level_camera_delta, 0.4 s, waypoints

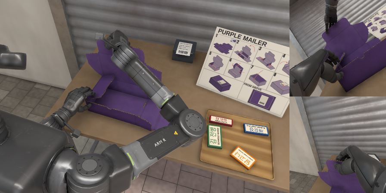R -151 573 817, -59 63 49, 37 -33 87, 0, tips 16 43 122, 20 55 124, 4 54 124, -12 53 121, -27 56 109. L -233 781 696, 37 64 67, -31 77 -56, 36, tips 15 -23 124, 21 -75 126, 4 -73 125, -12 -69 122, -27 -72 109. Base. Camera 1651, 0 74 68, 100 -1 0

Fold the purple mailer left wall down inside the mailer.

R500501500500500500501t502528485i500474485m501493497r500499500l500499500 L501505501502513501503t500502500i500501500m500499500r500500500l500500500 B500500500
